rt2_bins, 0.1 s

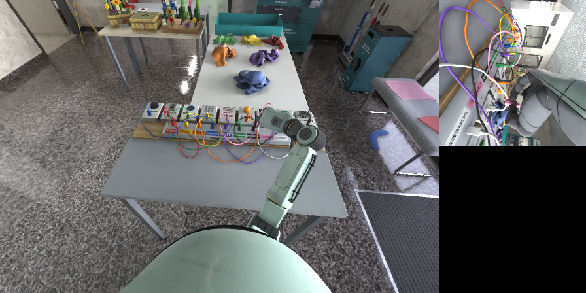R 743 -146 125, 85 -14 -50, 24 96 14, 0, tips 22 41 129, 28 67 131, 8 54 76, -14 52 67. Base. Camera 106 8 678, 63 7 -77, 11 -99 0

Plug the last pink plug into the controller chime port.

0 129 128 121 128 128 128 255 128 128 128 128 128 128 128 128 128 128 128 128 128 128 128
